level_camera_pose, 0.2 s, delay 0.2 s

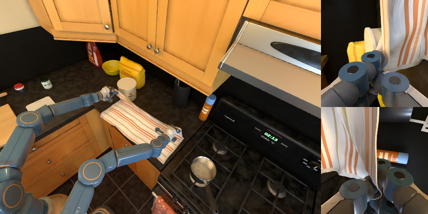R 154 795 540, 56 31 76, 19 -95 25, 0, tips 0 1 113, 23 -1 114, -23 -1 114. L -279 795 854, 63 26 73, -17 96 -20, 0, tips 0 -2 112, 24 4 112, -23 -1 116. Camera 1870, 6 74 67, 100 -8 0
R539699385556531576519405525000t500500500i500500500m500500500 L430699464563526573483596480000t500500500i500500500m500500500

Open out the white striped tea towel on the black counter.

R534705379554541573524409533000t500513488i492491493m508490493 L426705458558538572476592471000t500489490i491506495m507512492
